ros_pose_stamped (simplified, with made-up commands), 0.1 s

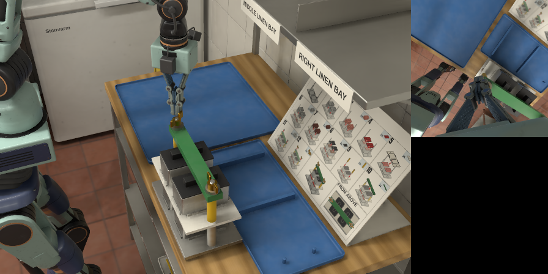R 411 -159 235, -1 0 -100, 75 -66 -1, 0. Base. Camera 102 -1122 970, 29 72 -64, 93 -37 0
pose: {position: {x: 0.4110, y: -0.1587, z: 0.2350}, orientation: {x: -0.911, y: -0.413, z: 0.003, w: 0.002}}
gripper: {position: 0.0000}
base: {forward: 0.0000, left: 0.0000, turn_left: 0.000}

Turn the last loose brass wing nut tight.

pose: {position: {x: 0.4306, y: -0.1842, z: 0.2339}, orientation: {x: -0.900, y: -0.436, z: 0.003, w: 0.004}}
gripper: {position: 0.0004}
